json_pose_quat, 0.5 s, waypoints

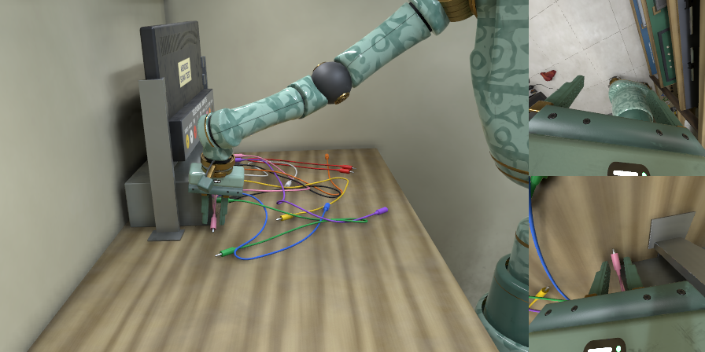R 464 -583 807, -6 -25 -97, 68 -72 14, 26. L 461 242 885, 0 0 -100, 0 -100 0, 110. Base. Camera 1176 181 1230, -72 -62 -31, -64 77 -5
{"right": {"position": [0.464, -0.583, 0.807], "rotation": [0.107, 0.925, 0.357, -0.075], "gripper": 0.026}, "left": {"position": [0.461, 0.242, 0.885], "rotation": [0.000, -1.000, 0.000, 0.000], "gripper": 0.110}, "base": [0.000, 0.000, 0.000]}

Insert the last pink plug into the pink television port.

{"right": {"position": [0.464, -0.583, 0.806], "rotation": [0.107, 0.925, 0.357, -0.074], "gripper": 0.000}}
